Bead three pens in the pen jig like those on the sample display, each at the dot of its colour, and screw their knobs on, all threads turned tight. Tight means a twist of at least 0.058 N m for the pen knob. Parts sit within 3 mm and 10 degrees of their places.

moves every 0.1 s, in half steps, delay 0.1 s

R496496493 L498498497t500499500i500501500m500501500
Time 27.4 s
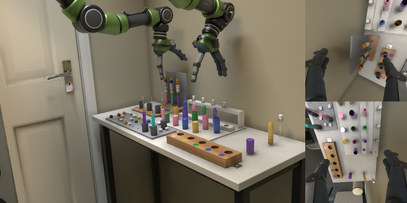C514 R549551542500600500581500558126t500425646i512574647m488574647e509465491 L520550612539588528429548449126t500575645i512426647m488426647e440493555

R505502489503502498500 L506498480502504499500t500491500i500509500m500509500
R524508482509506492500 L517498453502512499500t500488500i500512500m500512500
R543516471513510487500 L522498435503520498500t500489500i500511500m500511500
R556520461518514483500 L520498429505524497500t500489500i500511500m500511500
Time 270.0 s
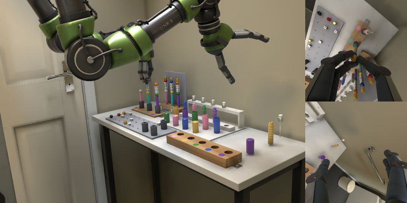C514 R567531483577558526561421495126t500425646i512574647m488574647e460519441 L489564625500600499535501594001t500510645i512485648m488499643e416509554

L497498499500376500500t500504500i500496500m500495501
L497498499502372499500m500495501
L497498499501372502500i500500499
L497496499501370502500m500497500
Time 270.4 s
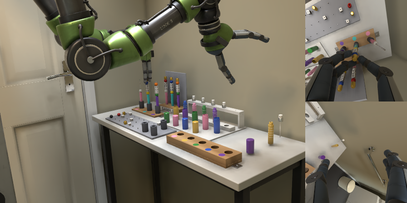C514 R567531483577558526561421495126t500425646i512574647m488574647e460519441 L489564625501600499475501597008t500513645i512482648m488494644e422506556

L496496501501370502500t500501500i500503499m500495501
L496496498501370502500m500495502
L495496496501372502500t500501501m500495503
L495496496501394502500t500501501m500496502
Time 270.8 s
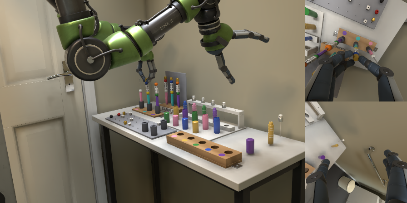C514 R567531483577558526561421495126t500425646i512574647m488574647e460519441 L489564625501600500412501548011t500515645i512484647m488488646e435494565

L494496499499432503500i500501500
hold
hold
hold
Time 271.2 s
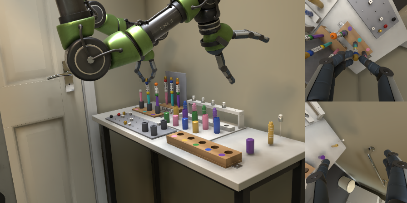C514 R567531483577558526561421495126t500425646i512574647m488574647e460519441 L488564625500600500402500520013t500515646i512485647m488486647e439488570

hold
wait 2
L496498493
L493498490
L493498490
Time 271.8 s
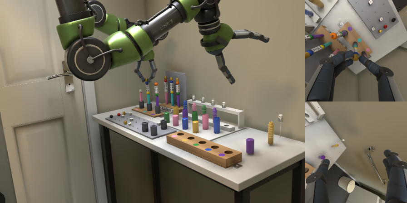C514 R567531483577558526561421495126t500425646i512574647m488574647e460519441 L488564625500600500402500520013t500515646i512485647m488486647e439488570

hold
hold
hold
Lt500495500i500504500m500504500
Li500505500m500505500
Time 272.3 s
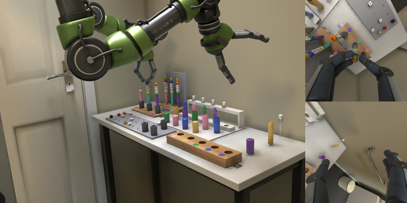C514 R567531483577558526561421495126t500425646i512574647m488574647e460519441 L488564624500600500402500520013t500515646i512485647m488486647e438489569

Lt500494500i500505500m500505500
Lt500499500i500506500m500501500
Li500505500
Li500506500
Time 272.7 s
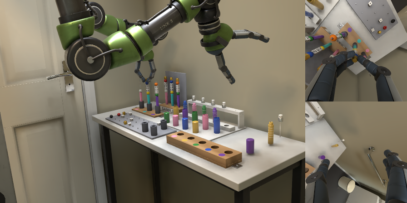C514 R567531483577558526561421495126t500425646i512574647m488574647e460519441 L488564624500600500402500520005t500512646i512491647m488488647e438489569

Lt500493497i500502498m500506498
Lt500488495i500504497m500508497
Lt500488495i500504497m500509497
L500498500502506499500
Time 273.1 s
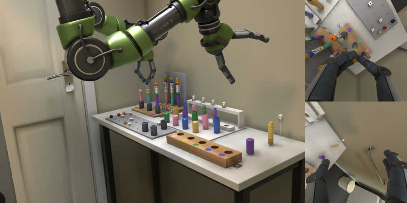C514 R567531483577558526561421495126t500425646i512574647m488574647e460519441 L488564624500600500402500520002t500510645i512492646m488489647e438489569

L501496502502514499500t500491496i500506497m500509496
L502498503502538499500
L503496508500562500500i500505498m500510496
L502498506500582500500
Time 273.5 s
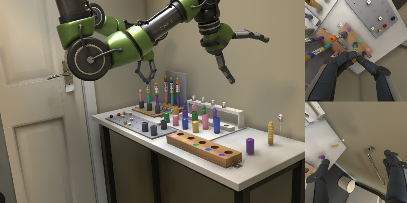C514 R567531483577558526561421495126t500425646i512574647m488574647e460519441 L488564624500600500405500531000t500509645i512495645m488489647e437492567

L501498504500590500500
L498498501500592500500
L498498501502592499500t500491496m500510496
L500498500502592499500
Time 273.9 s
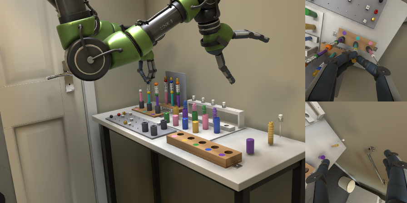C514 R567531483577558526561421495126t500425646i512574647m488574647e460519441 L489564625500600499431501573000t500508645i512494645m488490647e430499561

L500498500502592499500t500489495i500506497
L501498497502592499500t500488495i500508497m500509496
L499498498502588499500
L499496498502572499500t500491496i500507497m500506497
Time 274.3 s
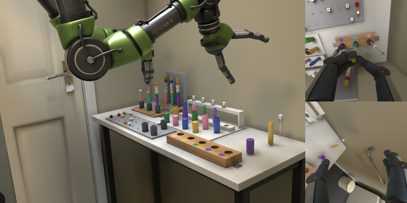C514 R567531483577558526561421495126t500425646i512574647m488574647e460519441 L489564625500600499476501597000t500507644i512493646m488493646e423505556

L499498498502554499500t500493496i500506497m500504498
L499498498502540499500t500493497
L500498500500532500500i500505498
L499498498500530500500
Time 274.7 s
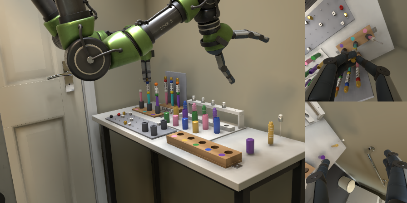C514 R567531483577558526561421495126t500425646i512574647m488574647e460519441 L489564625500600500508500600000t500507644i512493646m488493646e419508554

L499498498500528500500
L497498499501520497500
L497498499i500507498
L497498499500504500500t500491496i500508497m500505498
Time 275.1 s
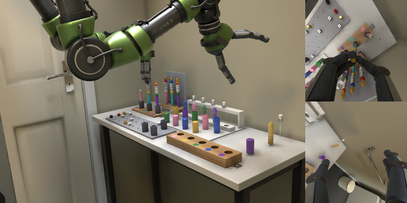C514 R567531483577558526561421495126t500425646i512574647m488574647e460519441 L489564625500600500522500598000t500507644i512492646m488494645e417509554

L498498497500502500500t500490495i500509496m500506497
hold
Lt500490495m500506497
L497498499
hold
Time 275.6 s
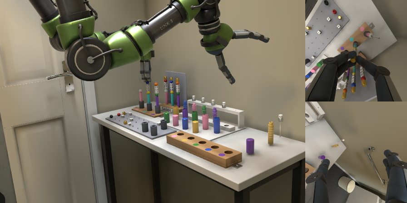C514 R567531483577558526561421495126t500425646i512574647m488574647e460519441 L489564625500600500523500597000t500507644i512492646m488494645e417509554

hold
L499498498500514500500t500492496i500507497m500505498
L499498498500528500500t500499499i500501499m500499500
L499498498500540500500t500507501i500494500m500492501
L499498498500544500500t500510502i500492501m500491502
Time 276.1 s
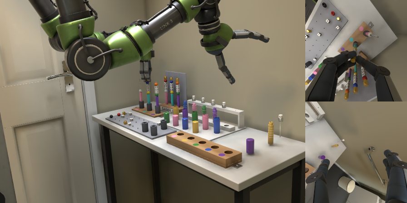C514 R567531483577558526561421495126t500425646i512574647m488574647e460519441 L489564625500600500534500594000t500508644i512491646m488492645e416509554

L499498498499544498500t500511502i500492501m500490502
L501498497499540498500t500506501i500494501m500490502
L498498497499534498500t500502500m500490501
L498498497500526500500m500491501
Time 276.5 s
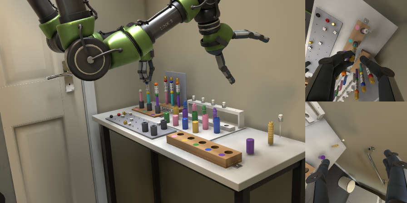C514 R567531483577558526561421495126t500425646i512574647m488574647e460519441 L490564625500600499555500584017t500518646i512483647m488483647e414510554

L499498498502516499500i500499500m500497500
L499498498i500502500m500502500
Lm500504500
hold
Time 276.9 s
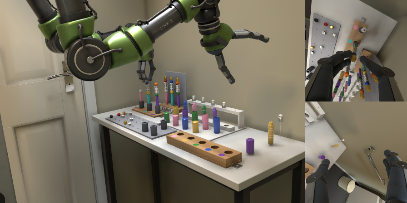C514 R567531483577558526561421495126t500425646i512574647m488574647e460519441 L490564625500600500561500580018t500517646i512483647m488482647e414510554

hold
hold
hold
hold
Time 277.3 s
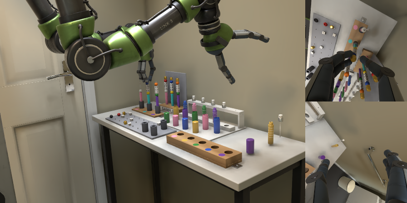C514 R567531483577558526561421495126t500425646i512574647m488574647e460519441 L490564625501600500561500580016t500517646i512484647m488484647e414510554

L495498496500480500500
L492498496500460500500
L492498496500438500500
L494498499500430500500
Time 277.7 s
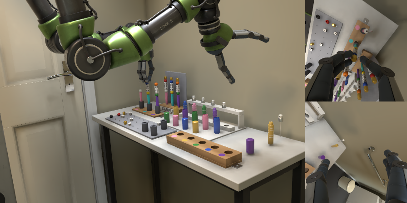C514 R567531483577558526561421495126t500425646i512574647m488574647e460519441 L489564625500600500550500586016t500517646i512484647m488484647e414510553

L497498499500444500500
hold
hold
hold
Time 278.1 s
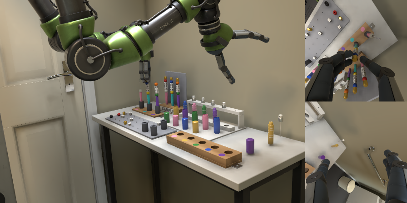C514 R567531483577558526561421495126t500425646i512574647m488574647e460519441 L489564625501600500523500597016t500517646i512484647m488484647e417509553

L497498499
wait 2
L494498499500480500500
L493498497500458500500
L493498497500426500500
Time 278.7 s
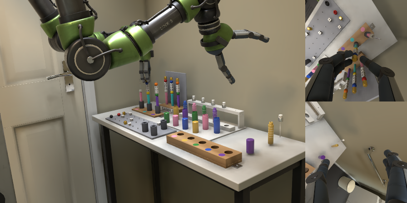C514 R567531483577558526561421495126t500425646i512574647m488574647e460519441 L488564625500600500519500598016t500517646i512484647m488484647e417509554

L494500499500402500500
L497498499500386500500
L497498499501378502500
L497498499501376502500
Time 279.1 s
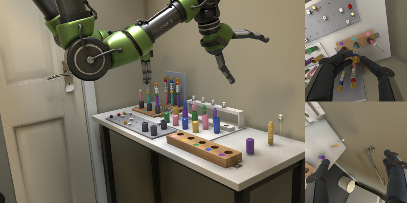C514 R567531483577558526561421495126t500425646i512574647m488574647e460519441 L488564624501600499466501594016t500517646i512484647m488484647e425504557

L497496499501382502500
L497496499500414500500
hold
hold
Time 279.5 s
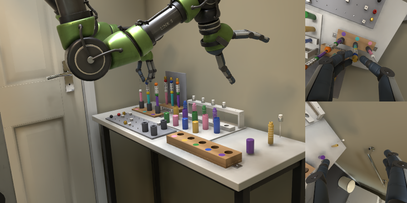C514 R567531483577558526561421495126t500425646i512574647m488574647e460519441 L488564624501600500421500561016t500517646i512484647m488484647e432497563

hold
hold
hold
Lt500495500i500506500m500505500
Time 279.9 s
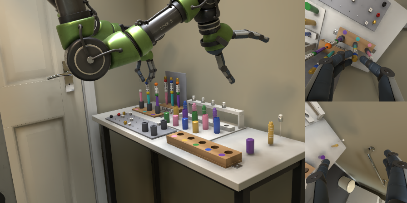C514 R567531483577558526561421495126t500425646i512574647m488574647e460519441 L488564625501600500416500555016t500517646i512484647m488484647e433496564

hold
Lt500495500i500506500m500506500
Lt500495500i500506500m500506500
Lt500495500i500506500m500506500
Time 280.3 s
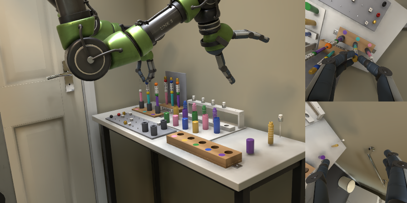C514 R567531483577558526561421495126t500425646i512574647m488574647e460519441 L488564625501600500417500555006t500512646i512490647m488489647e433496564

Lt500499499i500504499m500502499
Lt500494497i500505497m500505497
Lt500489494i500509495m500509495
Lt500484492i500511494m500512494
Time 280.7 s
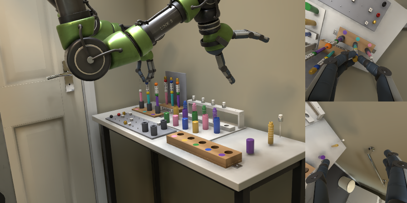C514 R567531483577558526561421495126t500425646i512574647m488574647e460519441 L488564625501600500417500555002t500511645i512492647m488492646e433496564

Lm500511495
L499498498500502500500t500487494m500510496
L499498498500508500500
L500498500500524500500
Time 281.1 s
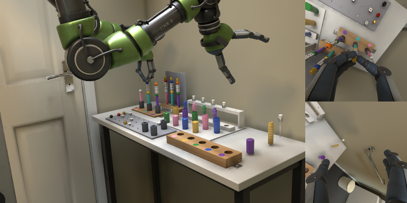C514 R567531483577558526561421495126t500425646i512574647m488574647e460519441 L488564625501600500417501556000t500509644i512492646m488493646e433496564

L502498503500548500500
L502498503500568500500
L501498502500578500500
L500498500502582499500
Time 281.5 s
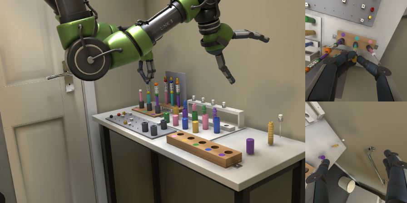C514 R567531483577558526561421495126t500425646i512574647m488574647e460519441 L489564625500600499439501579000t500509644i512492646m488494645e429500561

L500498500502582499500
L500498500502582499500
L500498500502582499500
L500498500502582499500
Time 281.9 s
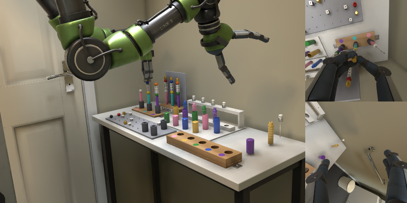C514 R567531483577558526561421495126t500425646i512574647m488574647e460519441 L489564625500600499475501597000t500509644i512491646m488496645e425504557

L499498498502584499500
L499498498502570499500
L499498498502544499500
hold
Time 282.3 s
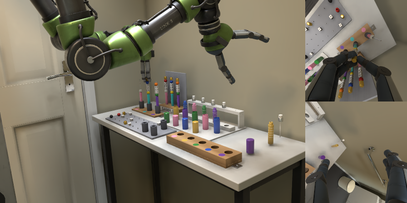C514 R567531483577558526561421495126t500425646i512574647m488574647e460519441 L489564625500600500520500598000t500509644i512492646m488497644e418508554

hold
hold
hold
L496498498500514500500t500490495i500510496m500504498
L498498497500528500500t500497498i500503498m500497500
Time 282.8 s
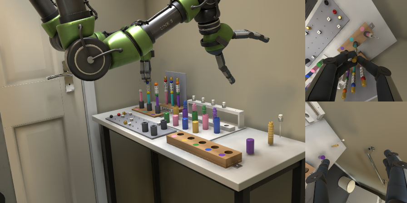C514 R567531483577558526561421495126t500425646i512574647m488574647e460519441 L489564625500600500523500597000t500509644i512492646m488497644e417509554

L499498498500540500500t500505501i500495500m500490502
L499498498500544500500t500508501i500493500m500488502
L499498498502544499500t500509502i500494500m500486503
L499498498501542497500t500505501i500496500m500488502
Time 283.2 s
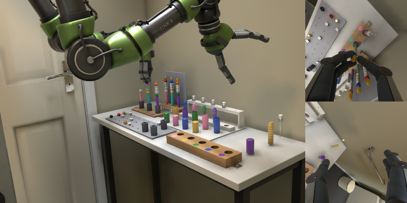C514 R567531483577558526561421495126t500425646i512574647m488574647e460519441 L489564625500600500540500592006t500512644i512486647m488492645e416509554

L500498500501534497500m500492501
L499498498499526498500i500499500m500499500
L499498498500516500500i500501500m500502500
Lm500503500
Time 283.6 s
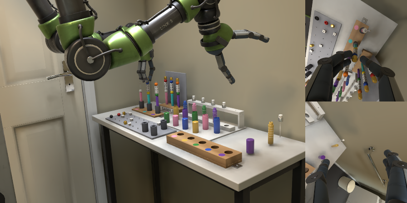C514 R567531483577558526561421495126t500425646i512574647m488574647e460519441 L490564625500600500559500581019t500517645i512483647m488481647e414510554

hold
hold
hold
Lt500495500i500505500m500506500
hold
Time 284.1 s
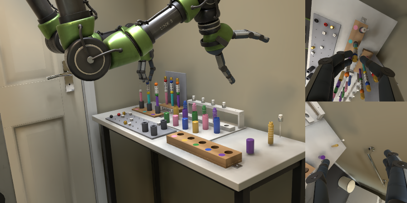C514 R567531483577558526561421495126t500425646i512574647m488574647e460519441 L490564625500600500561500580015t500517645i512484647m488484647e414510554

Lt500495500i500505500m500506500
Lt500495500i500505500m500506500
Lt500495500i500505500m500506500
Lt500499500i500505500m500502499
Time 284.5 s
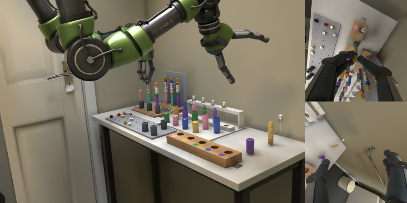C514 R567531483577558526561421495126t500425646i512574647m488574647e460519441 L490564625500600500561500580004t500511646i512490647m488490648e414510554

Lt500498499i500502499m500503498
Lt500496498m500504498
Lt500495498
Li500502499
hold
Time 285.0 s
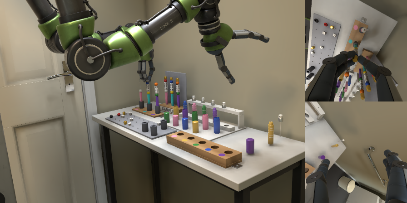C514 R567531483577558526561421495126t500425646i512574647m488574647e460519441 L490564625500600500561500580004t500511646i512490647m488491647e414510554

hold
L499498498500498500500
L499498498500496500500
L499498498500492500500
L499498498500490500500
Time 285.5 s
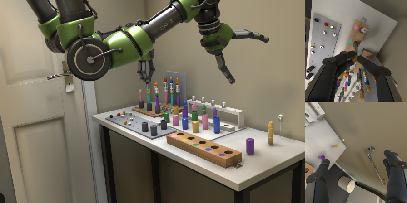C514 R567531483577558526561421495126t500425646i512574647m488574647e460519441 L490564625500600500560500580004t500511646i512490647m488491647e414510554

L499498498500490500500
L499498498500492500500
hold
hold
